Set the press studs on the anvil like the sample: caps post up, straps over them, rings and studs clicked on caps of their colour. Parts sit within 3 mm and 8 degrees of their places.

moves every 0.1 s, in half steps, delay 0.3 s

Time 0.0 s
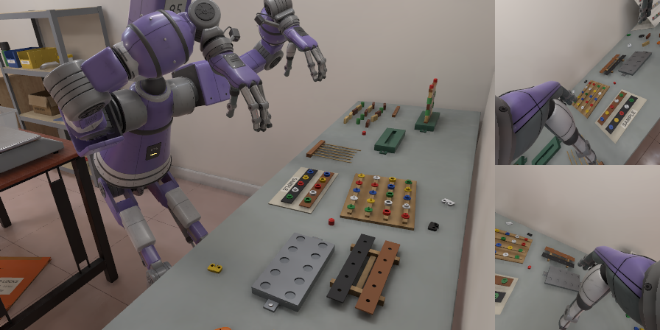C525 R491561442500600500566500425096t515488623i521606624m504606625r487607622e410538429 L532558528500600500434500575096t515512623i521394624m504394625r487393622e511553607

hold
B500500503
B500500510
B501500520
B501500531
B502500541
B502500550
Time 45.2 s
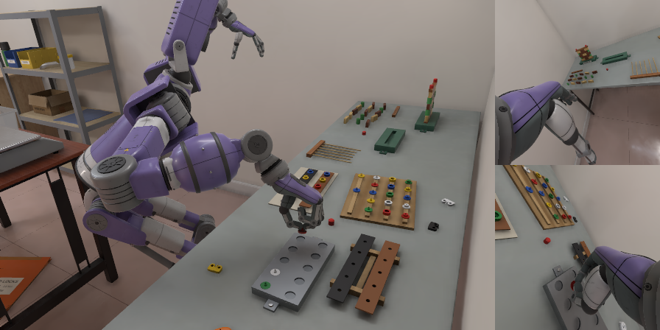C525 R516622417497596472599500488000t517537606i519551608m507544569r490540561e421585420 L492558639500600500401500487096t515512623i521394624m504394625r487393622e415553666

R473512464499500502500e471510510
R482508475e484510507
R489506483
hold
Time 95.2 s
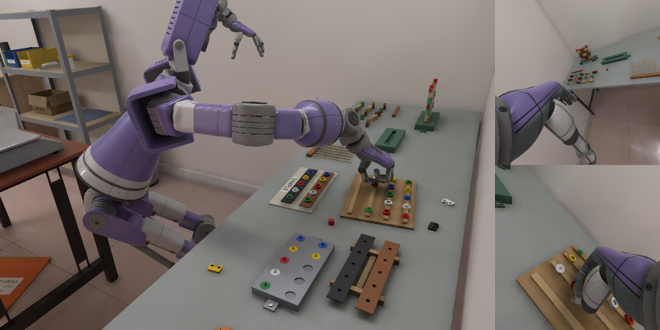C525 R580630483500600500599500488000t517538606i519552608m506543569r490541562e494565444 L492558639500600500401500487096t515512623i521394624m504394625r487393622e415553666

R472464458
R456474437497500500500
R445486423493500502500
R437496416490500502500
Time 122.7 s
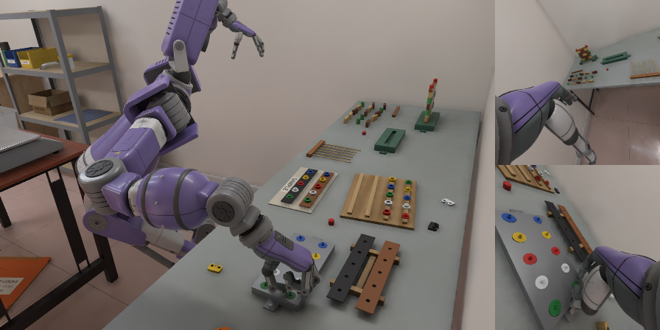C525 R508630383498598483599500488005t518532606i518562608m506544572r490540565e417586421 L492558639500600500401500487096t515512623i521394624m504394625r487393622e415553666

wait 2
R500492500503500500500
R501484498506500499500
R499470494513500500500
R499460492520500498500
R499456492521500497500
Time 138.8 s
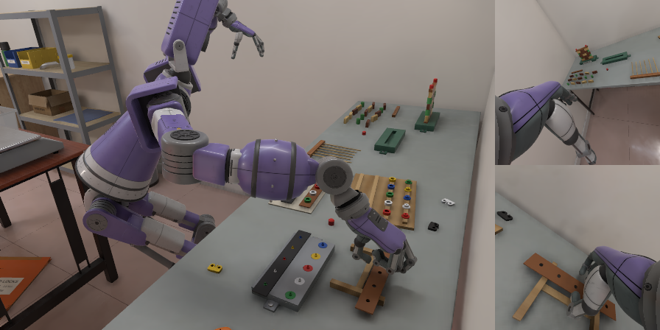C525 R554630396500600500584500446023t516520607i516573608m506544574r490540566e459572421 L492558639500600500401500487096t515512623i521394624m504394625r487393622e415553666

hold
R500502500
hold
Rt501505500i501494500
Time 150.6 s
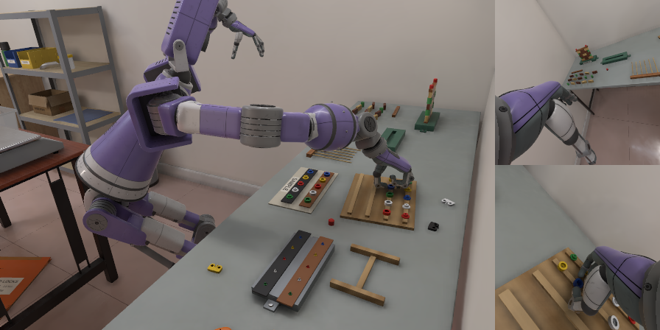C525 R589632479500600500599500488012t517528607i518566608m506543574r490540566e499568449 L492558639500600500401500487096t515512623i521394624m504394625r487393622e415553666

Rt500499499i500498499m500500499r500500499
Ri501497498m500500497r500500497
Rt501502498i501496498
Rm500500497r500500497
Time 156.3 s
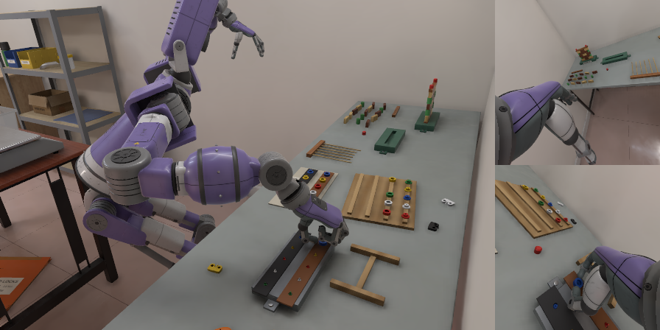C525 R529630418500600500599500488010t518529607i518564608m506544568r490541560e431579418 L492558639500600500401500487096t515512623i521394624m504394625r487393622e415553666

R500486500
R508474506t499499500i499501500r500500501
R519466518r500500501
R536466538t500499500
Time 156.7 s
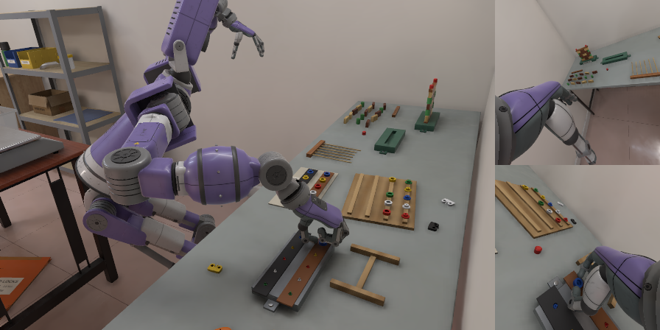C525 R529630418500600500599500488010t518529607i518565608m506543573r490540565e431579418 L492558639500600500401500487096t515512623i521394624m504394625r487393622e415553666

R553476558
R566490571
R572498579
R575500581
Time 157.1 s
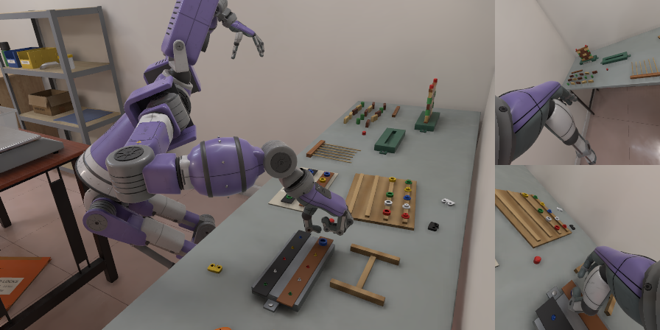C525 R534623424500600500599500488012t517528607i517566608m506543574r490540566e438577417 L492558639500600500401500487096t515512623i521394624m504394625r487393622e415553666

R575500581
R577500583e596474525
R577500580e591472532
R575498581e593472539
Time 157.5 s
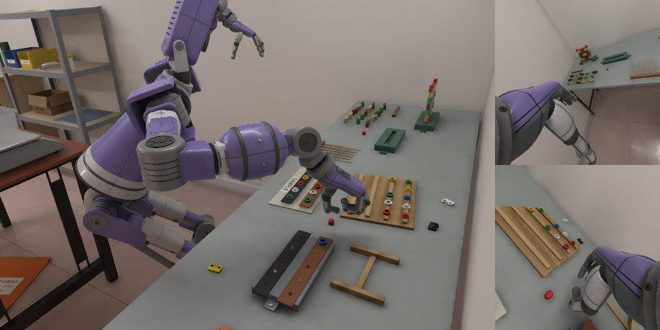C525 R549623440500600500599500488012t517528607i517566608m506543574r490540566e456572420 L492558639500600500401500487096t515512623i521394624m504394625r487393622e415553666

R575500581e591476547
R574500580
R577500583
R574500580
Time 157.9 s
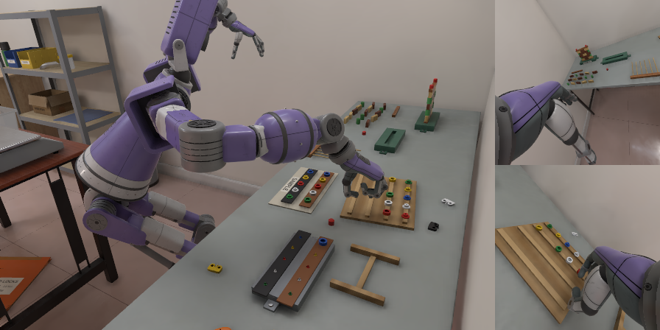C525 R565623456499600500599501488012t517528607i517566608m506543574r490540566e475566428 L492558639500600500401500487096t515512623i521394624m504394625r487393622e415553666

R569502573
R563504565
R553506558e551496561
R544508550
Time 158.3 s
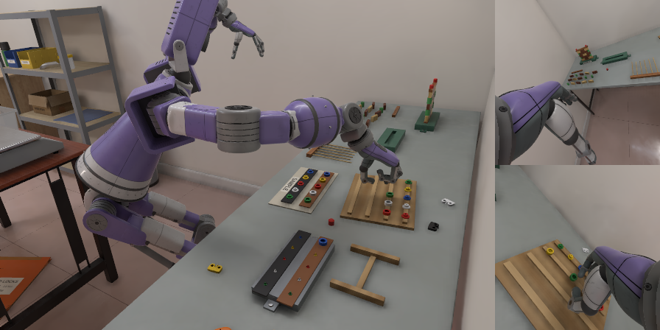C525 R580623473499600500599501488012t517528607i517566608m506543574r490540566e492565441 L492558639500600500401500487096t515512623i521394624m504394625r487393622e415553666

R536508538
R525512526
R517508517
R509506511
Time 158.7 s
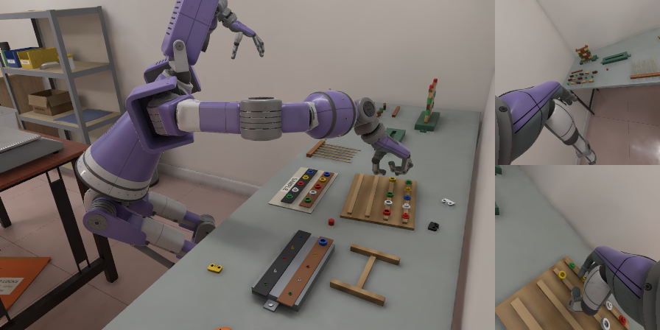C525 R591624484499600500599501488012t518528607i517566608m506543574r490540566e501565453 L492558639500600500401500487096t515512623i521394624m504394625r487393622e415553666

hold
hold
hold
hold
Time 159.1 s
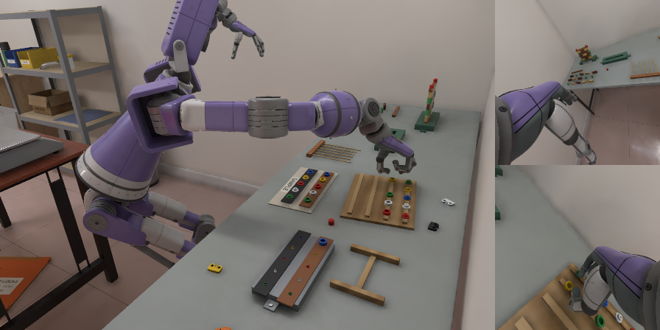C525 R594626488500600500599500488012t518528607i517566608m506543574r490540566e503566456 L492558639500600500401500487096t515512623i521394624m504394625r487393622e415553666

hold
R500508503
R501516506
R501524508
R501526506
R500524503
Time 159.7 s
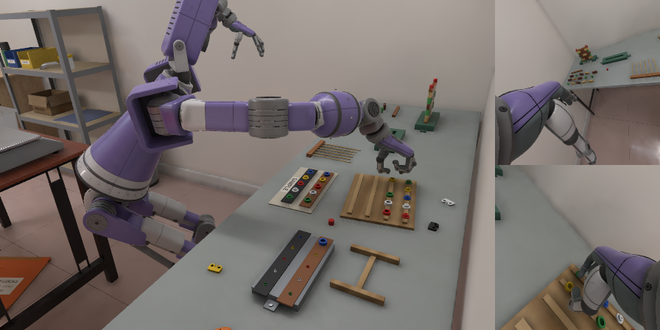C525 R594627488500600500599500488012t518528607i517566608m506543574r490540566e504567456 L492558639500600500401500487096t515512623i521394624m504394625r487393622e415553666

R500516500
R500510500
hold
R500502500
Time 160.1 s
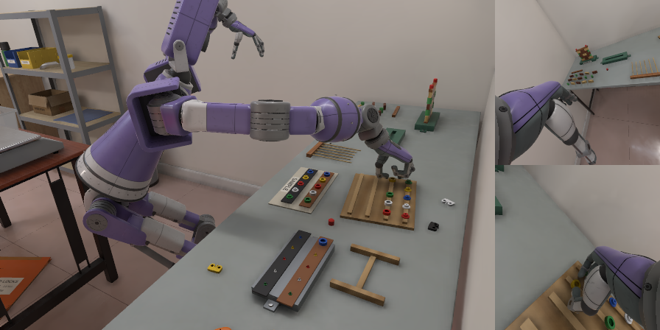C525 R594631489500600500599500488012t518528607i517566608m506543574r490540566e504569457 L492558639500600500401500487096t515512623i521394624m504394625r487393622e415553666

Rt500503500i501497500
Rt500505500i501494500
hold
Rt500503500i500495500
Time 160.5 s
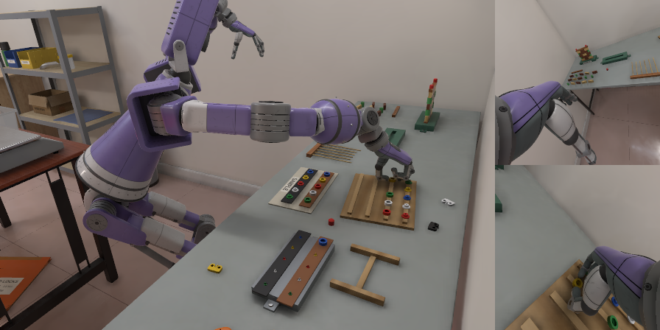C525 R594632489500600500599500488012t518528607i517566608m506543574r490540566e504569457 L492558639500600500401500487096t515512623i521394624m504394625r487393622e415553666

Rt500498499i500498499
Rt500500499i500497498m500500498r500500498
Rm500500497r500500497
Rt500503499m500500497
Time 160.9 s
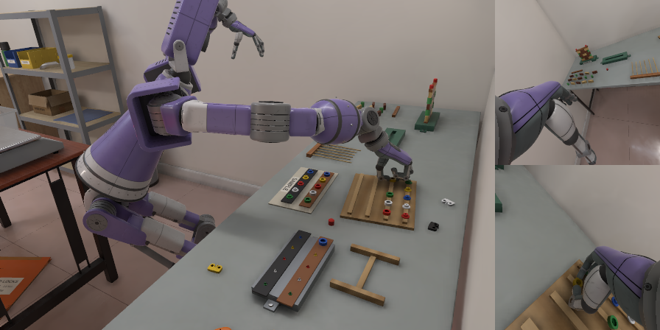C525 R594632489500600500599500488006t517532607i518561609m506543574r490540566e504569457 L492558639500600500401500487096t515512623i521394624m504394625r487393622e415553666

Rt500503499i500497499m500500497r500500497
Rm500500497r500500497
hold
Rm500500498r500501498
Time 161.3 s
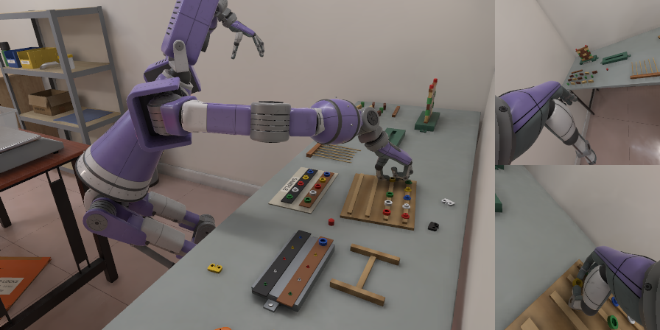C525 R594632489500600500599500488006t518531606i518560608m506543571r490540563e504569457 L492558639500600500401500487096t515512623i521394624m504394625r487393622e415553666

R500490500
R498480499
R492462491
R480456478e482474472
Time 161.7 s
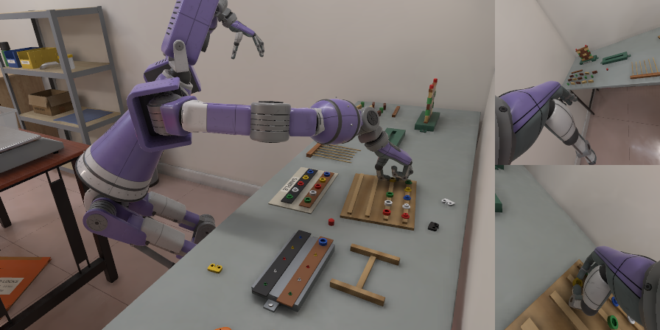C525 R594632489500600500599500488005t518532606i518561608m506543568r490541560e504569457 L492558639500600500401500487096t515512623i521394624m504394625r487393622e415553666

R462460455e461474447
R443474434e444484427
R432488422e432494419
R426498414
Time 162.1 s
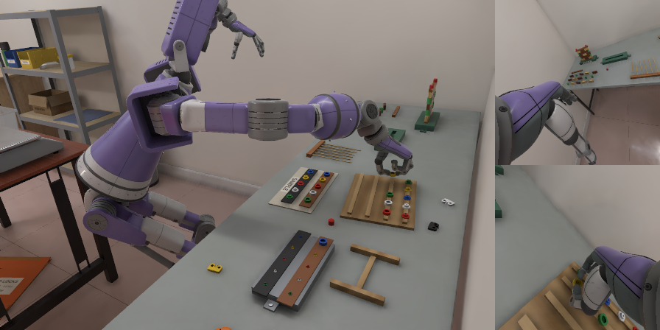C525 R591625486500600500599500488005t518532606i518561608m506543567r490541560e500565451 L492558639500600500401500487096t515512623i521394624m504394625r487393622e415553666

R426502414
R426502417
R424500416
R426500414
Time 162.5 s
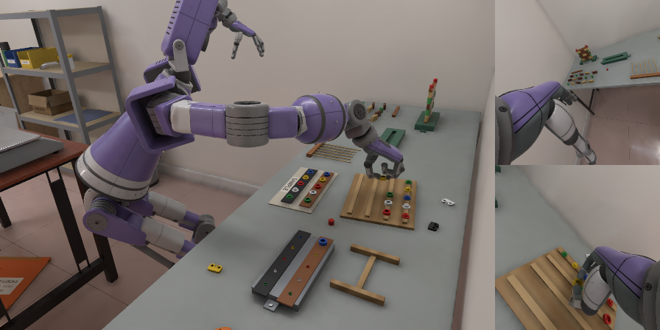C525 R578622470500600500599500488005t518532606i518561608m506543567r490541560e485565435 L492558639500600500401500487096t515512623i521394624m504394625r487393622e415553667

R427502416
R427502416
R426502414
R427500418
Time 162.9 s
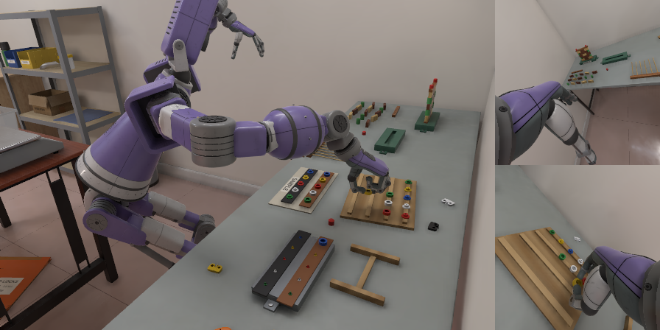C525 R564623455500600500599500488005t518532606i518561608m506543567r490541560e471568426 L492558639500600500401500487096t515512623i521394624m504394625r487393622e415553667

R426500417
R427502416e414530491
R432502419e423534496
R437504426
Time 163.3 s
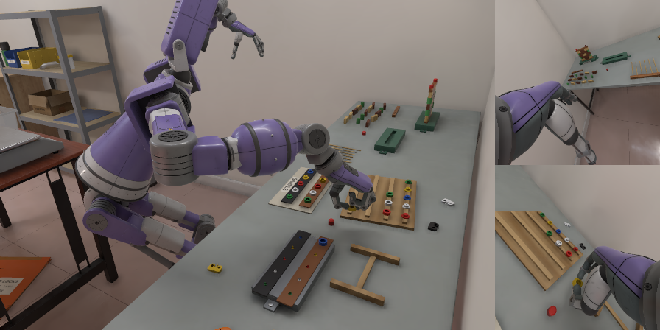C525 R549623438500600500599500488005t518532606i518561608m506543567r490541560e452572419 L492558639500600500401500487096t515512623i521394624m504394625r487393622e415553667

R442506436
R449510442
R460510454
R470510464
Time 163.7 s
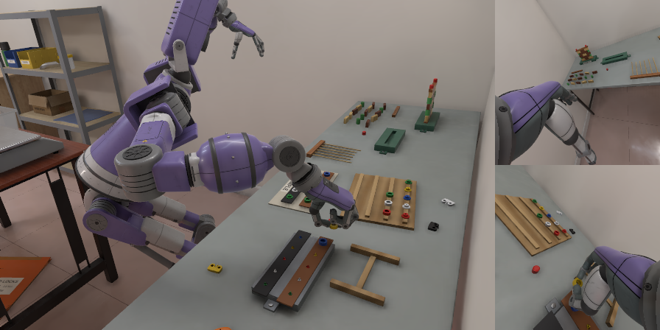C525 R533623419500600500599500488005t518532606i518561608m506543567r490541560e433579418 L492558639500600500401500487096t515512623i521394624m504394625r487393622e415553666

R479508475
R487506484
R494504492
hold
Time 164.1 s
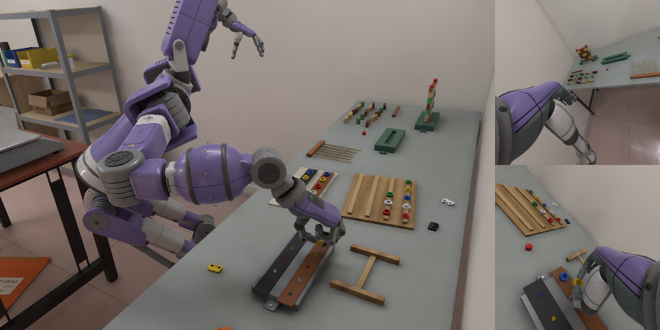C525 R525625411500600500599500488005t518532606i518561608m506543567r490541560e427581418 L492558639500600500401500487096t515512623i521394624m504394625r487393622e415553666

hold
hold
hold
R499506502
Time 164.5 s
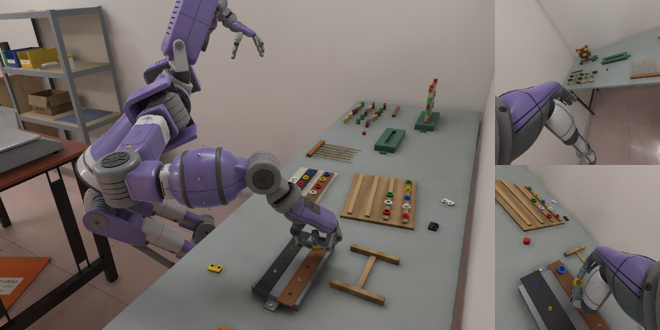C525 R524626409500600500599500488005t518532606i518561608m506543567r490541560e426581418 L492558639500600500401500487096t515512623i521394624m504394625r487393622e415553666

R499512502
R499516502
R500516500
R500514500
R500510500
hold
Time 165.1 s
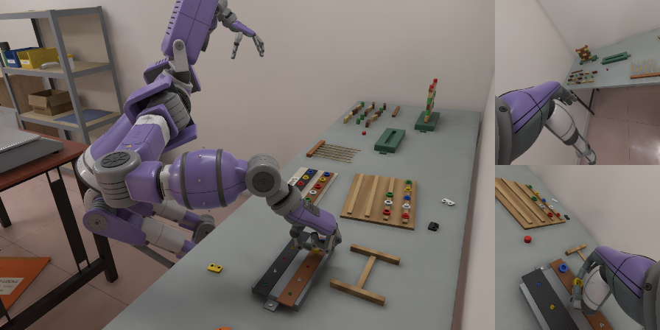C525 R524628409500600500599500488005t518532606i518561608m506543567r490541560e426581418 L492558639500600500401500487096t515512623i521394624m504394625r487393622e415553666

hold
hold
hold
hold
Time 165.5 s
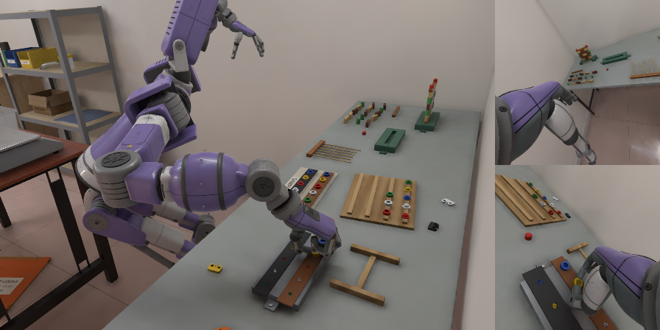C525 R524630409500600500599500488005t518532606i518561608m506543567r490541560e426581418 L492558639500600500401500487096t515512623i521394624m504394625r487393622e415553666

Rt500501500i501498499
Rt501500500i500499500
Rt500499500i500501500
Rt500498500i500502500
Rt500497500i500503499
Ri500502500
Rt500499500i500502500m500500502r500500502
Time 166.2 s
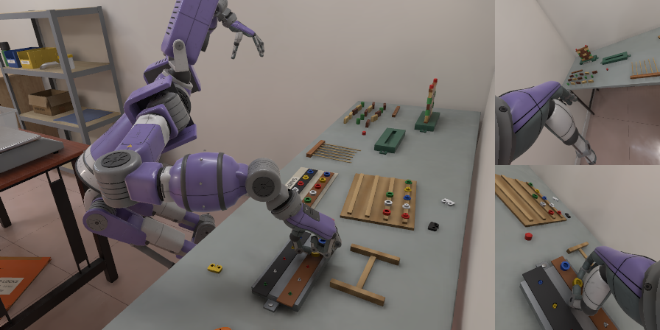C525 R524630409500600500599500488006t518531607i518562609m506543567r490541560e426581418 L492558639500600500401500487096t515512623i521394624m504394625r487393622e415553666

Rm500500504r500499504
Rm500500505r500499505
Rm500500504
R500494500m500500503r500500502
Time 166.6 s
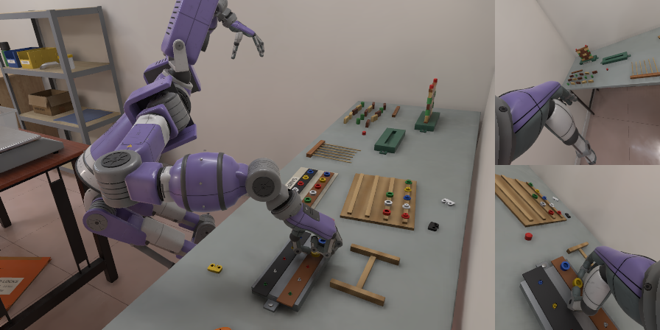C525 R524630409500600500599500488010t518529607i518564608m506543568r490541561e426581418 L492558639500600500401500487096t515512623i521394624m504394625r487393622e415553666

R500486500r500500501
R509474508t499499500i499501500r500500501e508502499
R524466518e523502498
R547466531
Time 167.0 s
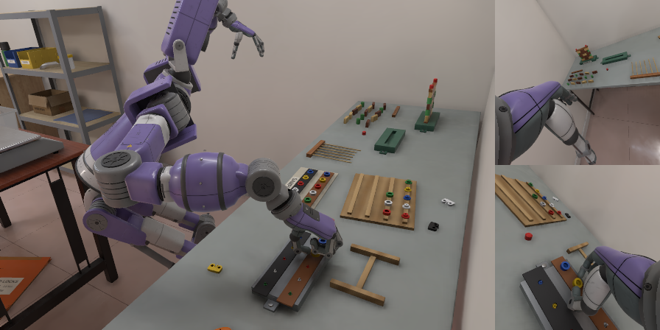C525 R524629409500600500599500488010t518529607i518565608m506543573r490540565e426581418 L492558639500600500401500487096t515512623i521394624m504394625r487393622e415553666

R568478546
R583490559i500501499
R591498566
R591502566
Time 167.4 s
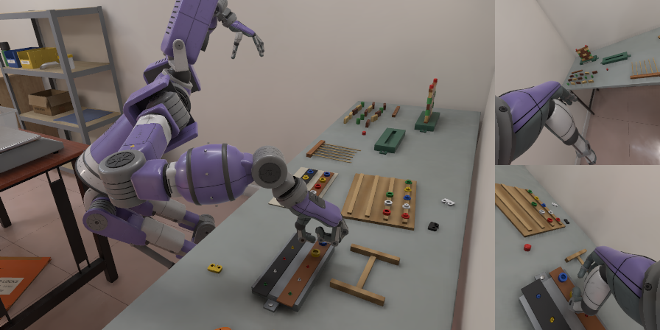C525 R530623414500600500599500488012t517528607i517566608m506543574r490540566e434579417 L492558639500600500401500487096t515512623i521394624m504394625r487393622e415553667

R593500567
R591500566
R588502563
R579504555
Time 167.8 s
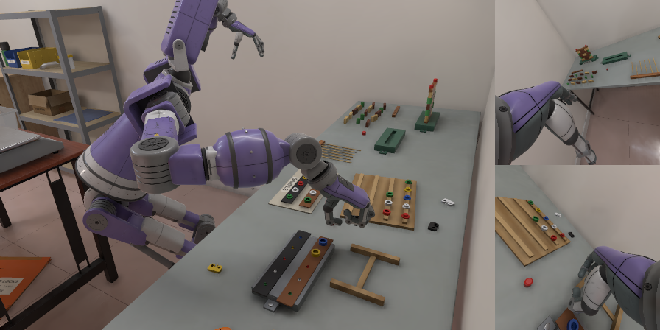C525 R548623427499600500599501488012t517528607i517566607m506543574r490540566e453572419 L492558639500600500401500487096t515512623i521394624m504394625r487393622e415553667

R568506549
R556508539
R546510533
R532510521e531492518
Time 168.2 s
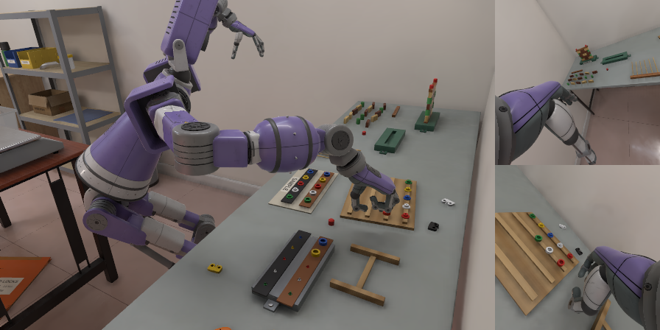C525 R564623438499600500599501488012t517528607i517566607m506543574r490540566e467569424 L492558639500600500401500487096t515512623i521394624m504394625r487393622e415553667

R520508514
R512504507
hold
hold
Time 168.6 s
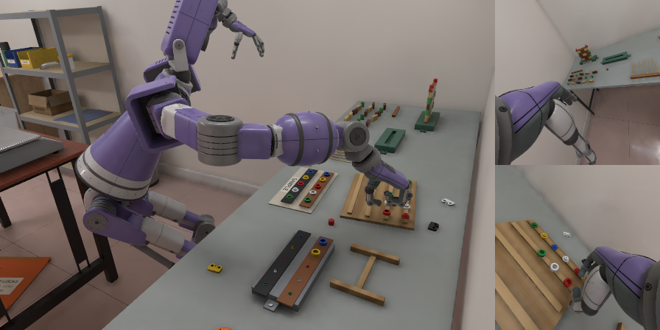C525 R574625445500600500599501488012t517528607i517566607m506543574r490540566e478567430 L492558639500600500401500487096t515512623i521394624m504394625r487393622e415553666

hold
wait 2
R500508503
R501516506
R499524507
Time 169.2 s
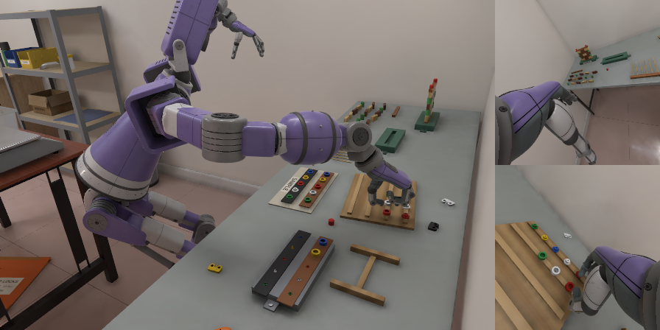C525 R575626446500600500599500488012t517528607i517566607m506543574r490540566e479567430 L492558639500600500401500487096t515512623i521394624m504394625r487393622e415553667

R499526504
R500522503
R502516501
R500510500
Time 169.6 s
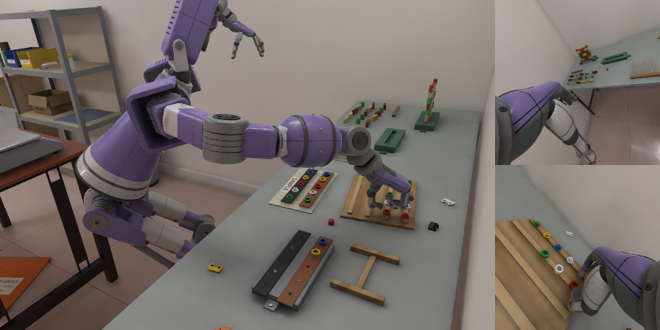C525 R575630447500600500599500488012t517528607i517566607m506543574r490540566e479568430 L492558639500600500401500487096t515512623i521394624m504394625r487393622e415553667

R500506500
hold
R500502500
Rt500503500i500498500
